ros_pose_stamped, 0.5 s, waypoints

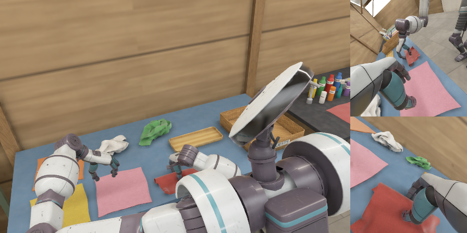R 676 40 826, 3 0 -100, 100 -4 3, 40, tips 22 28 153, 30 88 154, 6 87 155. L 685 398 956, 9 0 -100, 0 100 0, 56, tips 21 -20 154, 30 -96 154, 6 -96 155. Base. Camera -342 420 1898, 78 -30 -55, -38 -92 -4
right_pose: {position: {x: 0.6758, y: 0.0398, z: 0.8263}, orientation: {x: 0.722, y: 0.691, z: 0.011, w: 0.013}}
right_gripper: {position: 0.0396}
right_thumb: {thumb_x: 0.0218, thumb_y: 0.0277, thumb_z: 0.1535}
right_index: {index_x: 0.0296, index_y: 0.0885, index_z: 0.1542}
right_middle: {middle_x: 0.0058, middle_y: 0.0868, middle_z: 0.1545}
left_pose: {position: {x: 0.6854, y: 0.3977, z: 0.9557}, orientation: {x: -0.002, y: 0.999, z: -0.001, w: 0.044}}
left_gripper: {position: 0.0555}
left_thumb: {thumb_x: 0.0212, thumb_y: -0.0197, thumb_z: 0.1536}
left_index: {index_x: 0.0296, index_y: -0.0955, index_z: 0.1544}
left_middle: {middle_x: 0.0060, middle_y: -0.0957, middle_z: 0.1548}
base: {forward: 0.0000, left: 0.0000, turn_left: 0.000}

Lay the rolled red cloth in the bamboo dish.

right_pose: {position: {x: 0.6760, y: 0.0399, z: 0.8264}, orientation: {x: 0.722, y: 0.691, z: 0.011, w: 0.013}}
right_gripper: {position: 0.0222}
right_thumb: {thumb_x: 0.0209, thumb_y: 0.0364, thumb_z: 0.1535}
right_index: {index_x: 0.0296, index_y: 0.0778, index_z: 0.1551}
right_middle: {middle_x: 0.0058, middle_y: 0.0773, middle_z: 0.1546}
left_pose: {position: {x: 0.6854, y: 0.3969, z: 0.9548}, orientation: {x: -0.002, y: 0.999, z: -0.001, w: 0.044}}
left_gripper: {position: 0.0553}
left_thumb: {thumb_x: 0.0213, thumb_y: -0.0198, thumb_z: 0.1536}
base: {forward: -0.0001, left: 0.0000, turn_left: 0.000}
